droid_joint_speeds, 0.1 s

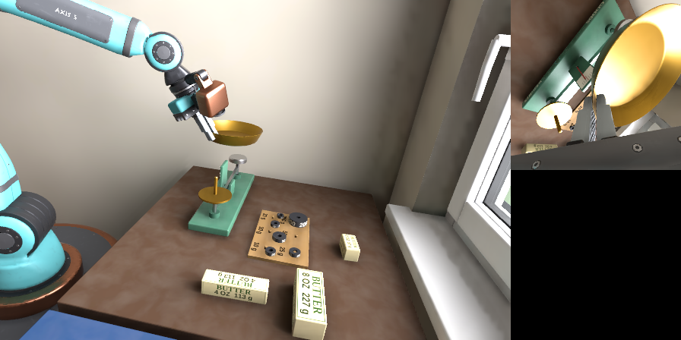R joints -37 -20 127 -2 42 55, 457 295 196, 42 29 -86, 20 89 40, 4. Camera 887 -355 435, -38 84 -39, 89 45 9

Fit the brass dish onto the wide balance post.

[-0.31, 0.25, 0.07, -0.29, -0.30, 0.51, 1.00]
